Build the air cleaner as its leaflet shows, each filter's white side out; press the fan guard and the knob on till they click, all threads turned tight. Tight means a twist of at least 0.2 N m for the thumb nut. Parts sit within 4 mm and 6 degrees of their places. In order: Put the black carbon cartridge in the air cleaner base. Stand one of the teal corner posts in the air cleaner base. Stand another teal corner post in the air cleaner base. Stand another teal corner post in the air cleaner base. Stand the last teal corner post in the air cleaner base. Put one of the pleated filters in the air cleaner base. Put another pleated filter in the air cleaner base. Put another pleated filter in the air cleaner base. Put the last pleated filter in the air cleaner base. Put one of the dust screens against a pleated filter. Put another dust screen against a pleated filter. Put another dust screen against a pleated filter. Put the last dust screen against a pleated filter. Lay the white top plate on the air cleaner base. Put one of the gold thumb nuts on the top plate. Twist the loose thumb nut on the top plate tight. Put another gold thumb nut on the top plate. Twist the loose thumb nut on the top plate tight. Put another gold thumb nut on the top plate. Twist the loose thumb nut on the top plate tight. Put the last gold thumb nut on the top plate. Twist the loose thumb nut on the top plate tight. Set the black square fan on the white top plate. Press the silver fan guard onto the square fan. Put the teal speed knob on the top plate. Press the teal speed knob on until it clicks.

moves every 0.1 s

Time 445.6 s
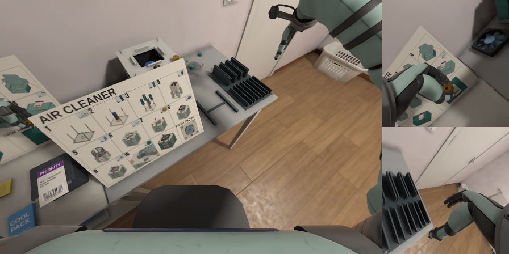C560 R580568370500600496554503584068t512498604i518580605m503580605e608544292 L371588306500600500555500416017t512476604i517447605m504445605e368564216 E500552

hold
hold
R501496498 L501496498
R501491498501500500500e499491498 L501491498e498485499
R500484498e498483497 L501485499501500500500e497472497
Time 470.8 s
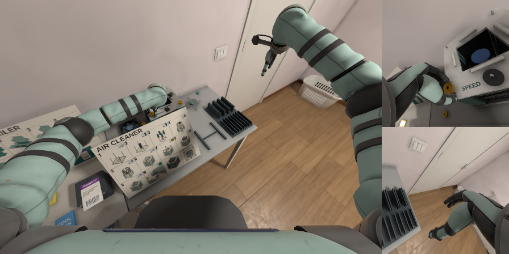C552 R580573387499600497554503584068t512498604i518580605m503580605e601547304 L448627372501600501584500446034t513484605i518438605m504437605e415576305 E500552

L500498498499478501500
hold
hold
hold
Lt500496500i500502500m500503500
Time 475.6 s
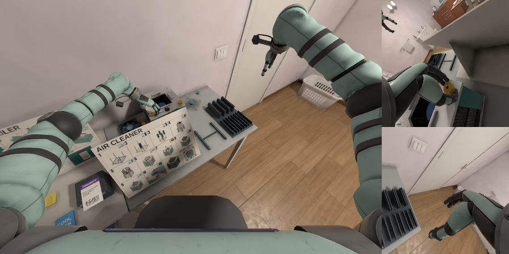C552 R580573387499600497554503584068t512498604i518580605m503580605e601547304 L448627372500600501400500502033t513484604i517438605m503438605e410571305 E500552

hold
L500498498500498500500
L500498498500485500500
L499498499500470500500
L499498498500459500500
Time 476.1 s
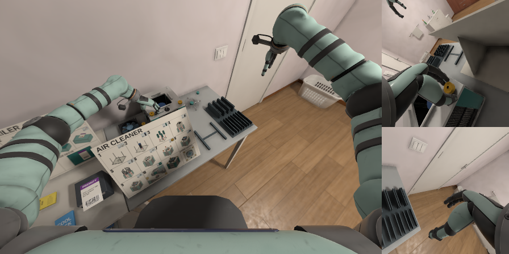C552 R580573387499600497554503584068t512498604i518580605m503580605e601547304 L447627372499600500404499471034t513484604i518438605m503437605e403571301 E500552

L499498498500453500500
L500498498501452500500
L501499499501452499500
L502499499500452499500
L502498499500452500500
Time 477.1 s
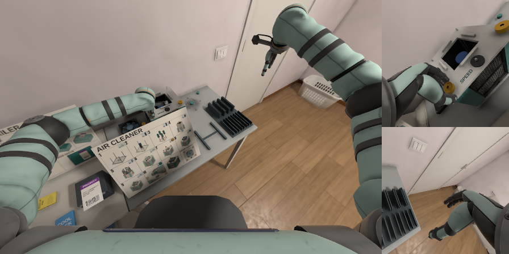C552 R580573387500600497554503584068t512498604i518580605m503580605e601547304 L448627372502600500554499416034t513484604i518438605m503437605e403570301 E500552

L500498499500452502500
L501498499500456502500
L501498498499464502500
L500498497499479501500
hold
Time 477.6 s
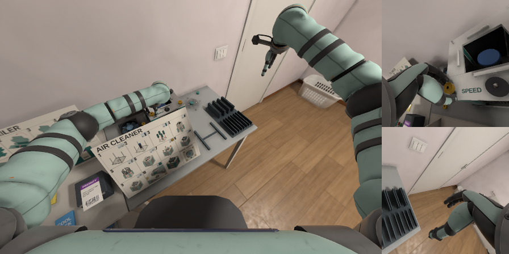C552 R580573387499600497554503584068t512498604i518580605m503580605e600547304 L447627372500600500593500463034t513484604i518438605m503437605e419573307 E500552

hold
L499499498500500501500
L499499499
hold
Lt500497500i500502500m500503500
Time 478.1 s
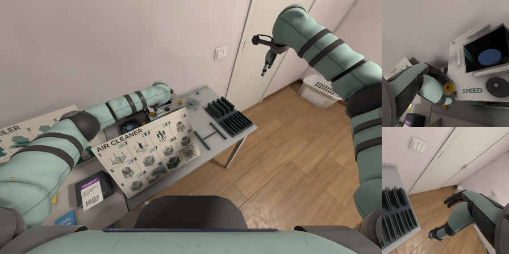C552 R580573387499600497554503584068t512498604i518580605m503580605e601547304 L447627372499600500593500463034t513484604i518438605m503437605e420573308 E500552

Lt500495500i500505500m500505500
Lt500495500m500505500
Lt500496500i500505500m500505500
Lt500496500i500505500m500505500
Lt500496500
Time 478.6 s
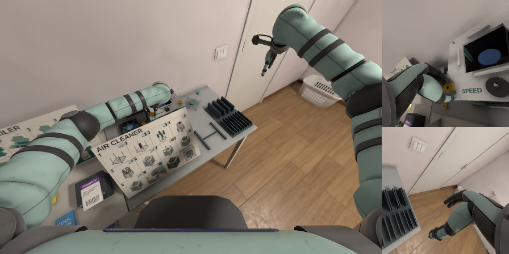C552 R580573387499600497554503584068t512498604i518580605m503580605e601547304 L447627372499600500593500463021t513478605i518444606m503445605e420573308 E500552

Lt500495499i499503499m500501499
Lt501488497i499507498m500502499
Lt501483495i499510497m500504498
Lt501484495i500510497
L499499499500502500500t501482494i500512496m500507498
L499499499500515499500
L499499499500530499500i499512496e474497492
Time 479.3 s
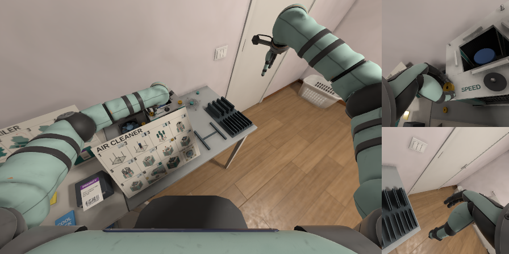C552 R580573387499600497554503584068t512498604i518580605m503580605e600547304 L447627372500600500586500449017t513476604i518446605m503446605e417573307 E500552

L499499499500540500500t501481494i499512496
L499499498500546500500
L499499498500549499500
L499499499500550499500
L499499499500550499500e473487486
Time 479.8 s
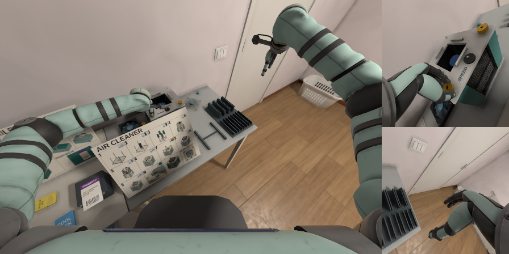C552 R580573387499600497554503584068t512498604i518580605m503580605e601547304 L448627372499600499514499401017t513476604i518446605m503446605e399570299 E500552

L499499498500549499500
L499499498500549499500
L499499499500549499500
L499499499500548499500
L498499500500547499500
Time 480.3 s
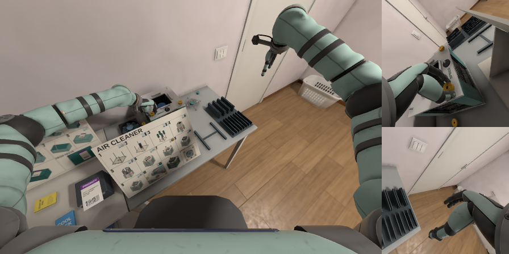C552 R580573387499600497554503584068t512498604i518580605m503580605e601547304 L448627372499600499430499429017t514476604i518446605m503446605e393564296 E500552

L499499500500547499500t500483494
L499499500500548499500
L500499500500544499500
L500499499500538499500
L500499499500523500500t499482494
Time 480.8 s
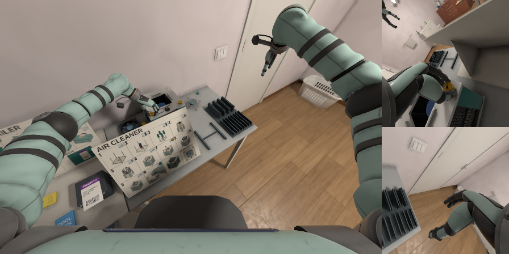C552 R580573387500600497554503584068t512498604i518580605m503580605e601547304 L447627372500600500400500495017t514476604i518446605m503446605e408570304 E500552

L500498499500509500500
hold
hold
Lt498485495i499510497m501505498
Lt499494499i499504499m500502499
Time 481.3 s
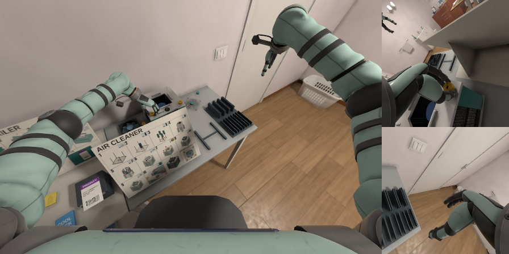C552 R580573387499600497554503584068t512498604i518580605m503580605e601547304 L448627372500600500400500503017t514476604i518445605m503446605e411570306 E500552

Lt500501500i500499500m500499500
Lt500501500i500499500
Lt500501500i500498500m500498500
Lt500502500i500498500m500498500
Lt500505500i500495500m500494500
Lt499506500i500494500m500494500
Li500496500
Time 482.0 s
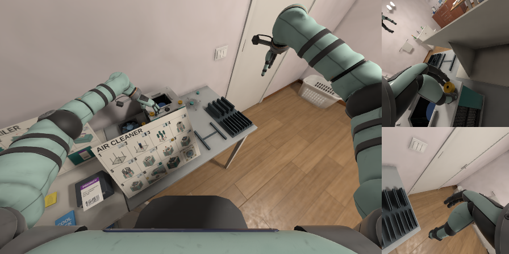C552 R580573387499600497554503584068t512498604i518580605m503580605e601547304 L448627372500600500400500503032t514483605i518438605m503439605e411570305 E500552

Lt499502500
Li499500500m501499500
hold
L500498498500498500500
L500498499500486500500
L500498499500471500500
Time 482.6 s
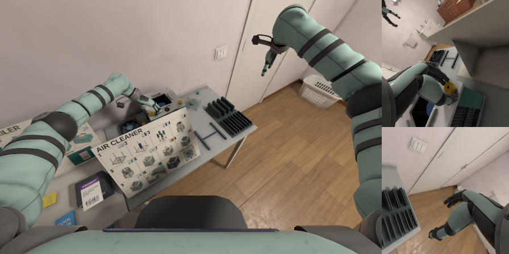C552 R580573387499600497554503584068t512498604i518580605m503580605e601547304 L447627372499600500401499488034t513484605i517438605m504437605e407570304 E500552

R499498498 L499499498500460500500
L499499498501454500500
L500498498501453500500e476481489
L501498498501453499500
L502498498500454499500
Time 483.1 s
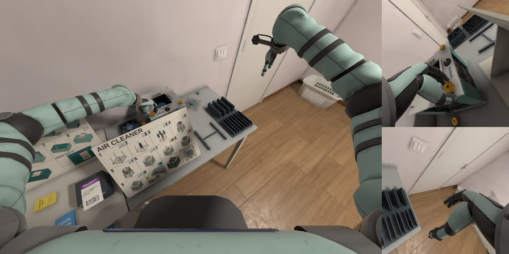C552 R580573387500600497554503584068t512498604i518580605m503580605e601547304 L447627372499600499445499417034t513484605i517438605m504437605e393563297 E500552

L502498498500454499500
L501498499501453500500
L500498500501452500500
L500498500501451501500
L500499499500450501500
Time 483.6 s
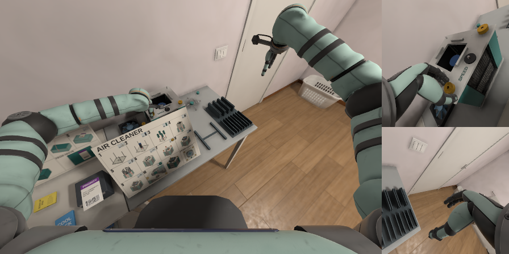C552 R580573387500600497554503584068t512498604i518580605m503580605e601547304 L448627372501600500532499405034t513484605i517438605m504437605e399566300 E500552

L501499499500451501500
L501498499500451501500
L500498498500455501500
L500499498499460502500e537499514
L500498498499474501500
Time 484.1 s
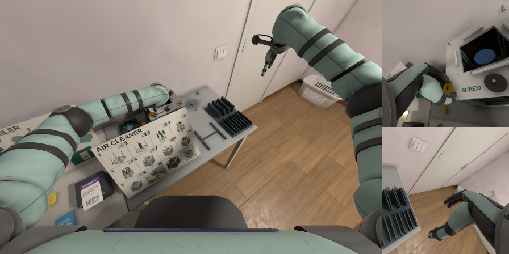C552 R580573387499600497554503584068t512498604i518580605m503580605e600547304 L447627372501600500589500454034t513484605i517438605m504437605e417569308 E500552

L500498498499490501500
hold
hold
L499499498500500500500t500499500i500501500m500501500
Lt500495500i500505500m500505500
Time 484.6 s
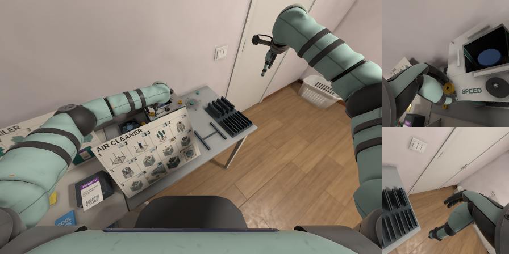C552 R580573387499600497554503584068t512498604i518580605m503580605e601547304 L448627372500600500593500463033t513484605i517438605m504438605e419568309 E500552

hold
L500498498t500495500i500505500m500505500
Lt500496500i500505500m500505500
Lt500496500
Lt500496499i500503499m500501499
Lt501489497i500507498m500502499
Lt501482494i500512496m500505498
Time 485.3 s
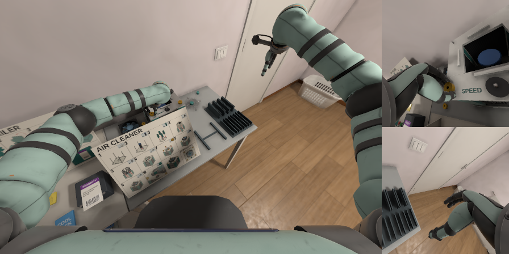C552 R580573387499600497554503584068t512498604i518580605m503580605e601547304 L448627372500600500593500463018t513476604i518445605m504446605e419568309 E500552

Lt501482494
Lt501481494i499514496m500506498
L500499498500511500500
L500499498500526500500
L499499498500538499500i500514495
L499499498500545499500
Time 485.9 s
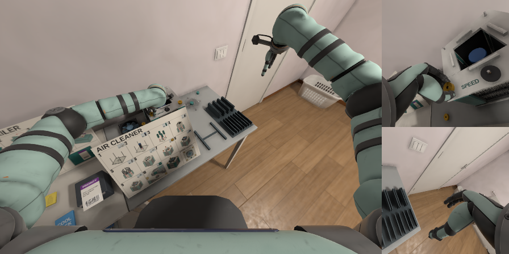C552 R580573387499600497554503584068t512498604i518580605m503580605e601547304 L448627372500600500580500440017t513475604i517445606m503446605e411569306 E500552

L499499498500548500500
L500499499500549500500e469492484
L500499499500549499500
L500499498500549499500
L500499498500548499500t503481493
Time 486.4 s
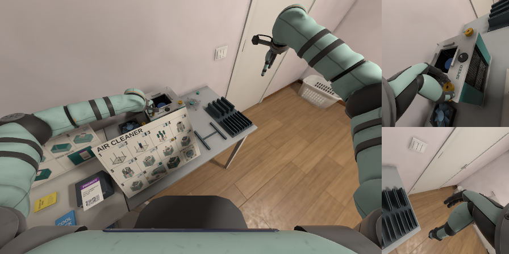C552 R580573387499600497554503584068t512498604i518580605m503580605e601547304 L448627372499600499501499400017t512475604i519445605m503446605e395565298 E500552

L500499498499547499500
L500499498500546499500
L499499499500546499500
L500499499500547499500t504482494
L500499499500548499500
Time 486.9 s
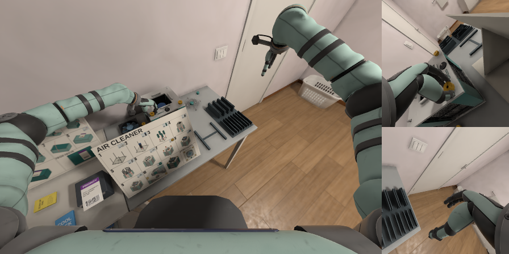C552 R580573387499600497554503584068t512498604i518580605m503580605e601547304 L447627372499600500418499443017t513475604i519445605m503446605e395565298 E500552

L501499499500546499500
L501499498500541499500
L501498497500530500500
L501498497500514500500
hold
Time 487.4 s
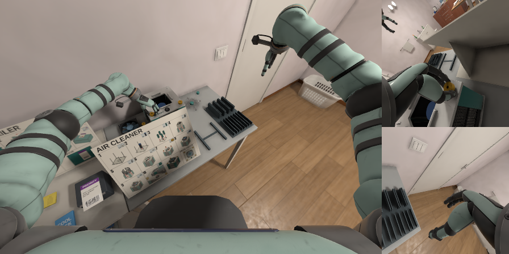C552 R580573387499600497554503584068t512498604i518580605m503580605e601547303 L447627372501600500400501502017t514476604i519445605m503447605e410569305 E500552

hold
hold
Lt501490497i499507498m500502499
L501498498t501500500i500501500m500501500
Lt500501500i500499500m500499500
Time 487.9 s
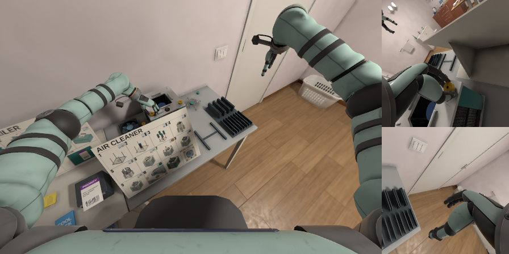C552 R580573387500600497554503584068t512498604i518580605m503580605e601547303 L448627372501600500400501503018t513476604i518445605m503447605e410569305 E500552

Lt500501500i500498500m500498500
L500499498500500501500t500501500i500497500m500497500
Lt501502500i500497500m500497500
Lt500506500i500495500m500494500
Lm500494500
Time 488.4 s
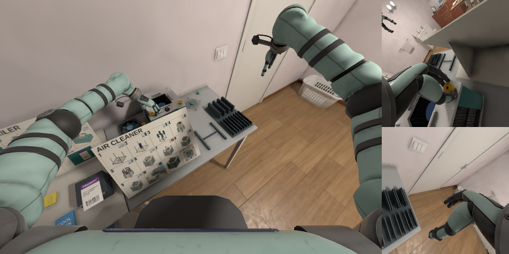C552 R580573387499600497554503584068t512498604i518580605m503580605e601547304 L448627372500600500400500503025t513480604i518441605m503443605e410569305 E500552

hold
Lt500501500i499499500
hold
hold
L500498498500491500500
L500498499500476500500
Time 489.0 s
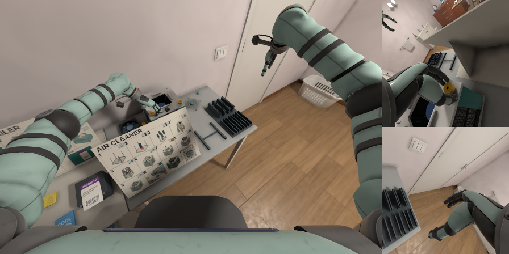C552 R580573387499600497554503584068t512498604i518580605m503580605e601547304 L448627372500600500400500501034t513484604i518438605m503438605e408569304 E500552

L499498499500464500500e468495483
L499498498500457500500
L499498498501454500500
L500498498501454500500
L502498498501455499500
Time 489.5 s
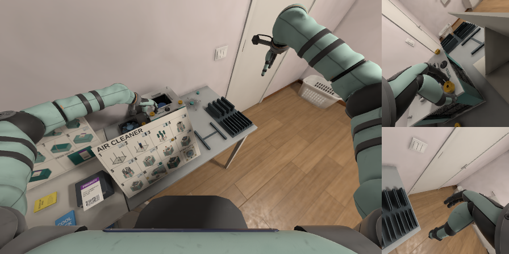C552 R580573387500600497554503584068t512498604i518580605m503580605e601547304 L447627372498600499432498427034t513484604i517438605m503438605e394561297 E500552

L502499498501456499500
L502498499501456499500
L501498500501454500500
L500498500500452500500
L500498499500451501500
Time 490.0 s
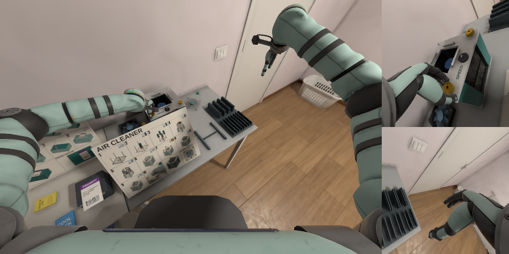C552 R580573387499600497554503584068t512498604i518580605m503580605e601547304 L448627372500600499502499400034t513484604i517438605m503438605e397562300 E500552

L500499499500451501500
L501498499500451501500e536504519
L501498499500452501500
L500498499500457502500
L500499498499465502500
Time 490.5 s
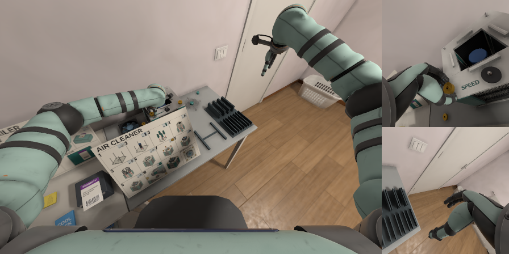C552 R580573387499600497554503584068t512498604i518580605m503580605e601547304 L448627372501600501580499441034t513484604i517438605m503438605e414565308 E500552

L500498497499480501500
hold
hold
hold
Lt500496500i500503500m500503500
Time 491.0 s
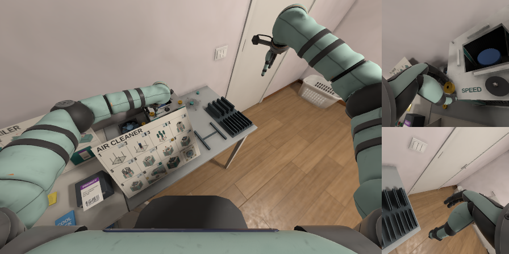C552 R580573387499600497554503584068t512498604i518580605m503580605e601547304 L448627372500600500593500462034t513484604i517438605m503438605e419565310 E500552

Lt500495500i500505500m500504500
Lt500495500i500505500m500504500
Lt500496500i500505500m500504500
Lt500496500i500505500m500504500
Lt499496500i501500500m500504500
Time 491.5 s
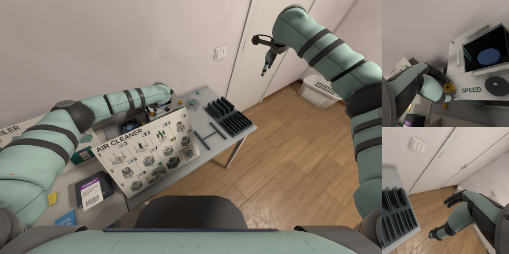C552 R580573387499600497554503584068t512498604i518580605m503580605e601547304 L448627372500600500593500462023t513478604i518443606m503443605e419565310 E500552

Lt500496499i500503499m500499500
Lt500491497i500507498m500501499
Lt501487496i499510497m500503499
Lt500493498i499506498m500501499
Lt500492498i499508498m500502499
Lt500490497i500509498m500503499
L499499498500503500500t501487496i500510497
L499499498500517500500
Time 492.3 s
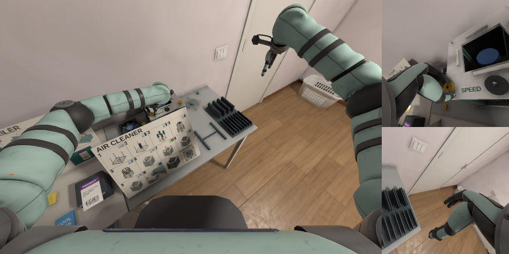C552 R580573387499600497554503584068t512498604i518580605m503580605e601547304 L448627372500600500590500457018t514476604i518445605m503445604e419566310 E500552

L499499498500531500500
L498499498500541500500t501486496i499511497m501504499
L498499499500546499500t501484495i499512496
L499499499500548499500t501482494i499514496m501505499e466493483
L499499498500549499500
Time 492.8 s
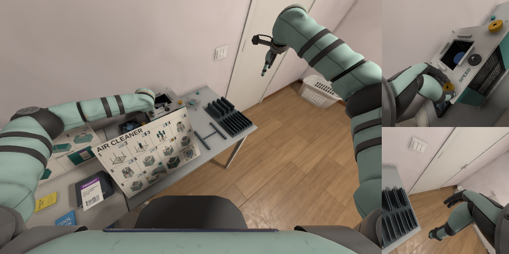C552 R580573387499600497554503584068t512498604i518580605m503580605e601547304 L448627372499600500540500408018t514476604i518445605m504445604e402564303 E500552

L499499498500549499500i499513496
L499499498500549499500t500482494m500505498
L499499498500547500500
L499499498500546500500
L499499499500544499500
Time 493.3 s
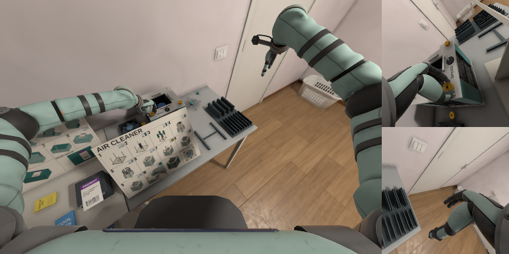C552 R580573387499600497554503584068t512498604i518580605m503580605e601547304 L448627372498600499452499412017t514475604i517445605m503445605e393559297 E500552

L499499500500543499500
L499499499500546499500
L499499499500548499500
L500499499500545499500
L500499499500540499500
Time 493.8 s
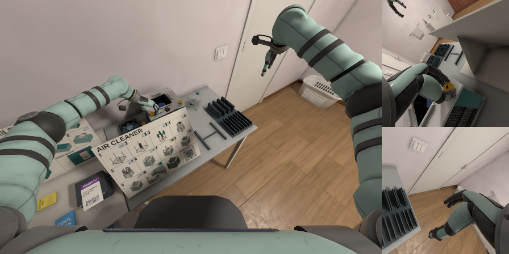C552 R580573387500600497554503584068t512498604i518580605m503580605e601547304 L447627372500600501401500485017t514475604i517445605m503445605e402567302 E500552

L501498498500526499500
L501498498500511500500
hold
hold
Lt499486496i500511497m500504499
